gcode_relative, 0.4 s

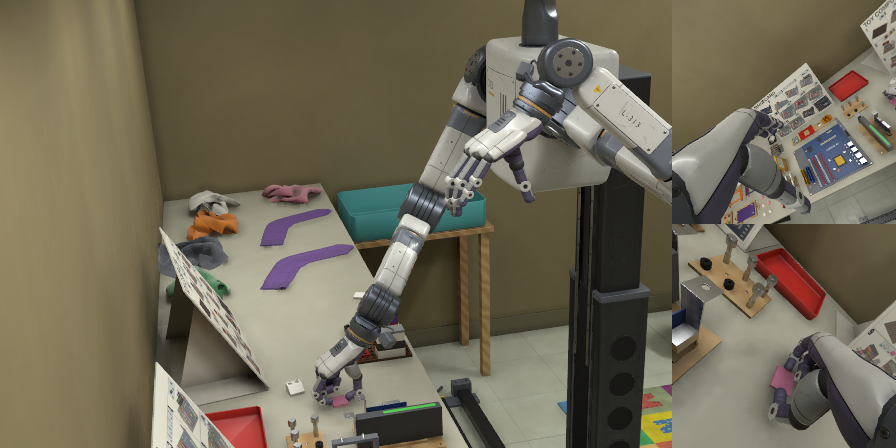R 514 82 3, 0 0 -100, 99 12 0, 15, tips 17 25 107, 17 67 108, 6 44 70, -10 41 62, -21 40 56. L 311 451 537, 0 0 -100, -100 0 0, 96, tips 15 12 123, 21 -106 124, 4 -106 125, -13 -107 122, -28 -104 102. Base. Camera 715 1605 948, -14 -93 -34, -98 17 -7

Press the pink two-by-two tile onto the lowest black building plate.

T1 G91 G1 X2.4 Y-61.7 Z8.7 A-0.1 B0.0 C-1.3 S0.7
T1 M100 (thumb) 0.2 2.3 -0.8
T1 M100 (index) 1.0 -2.7 -1.6
T1 M100 (middle) 0.0 1.1 -2.6
T1 M100 (ring) 0.0 1.0 -1.6
T1 M100 (little) -0.9 1.0 -3.3
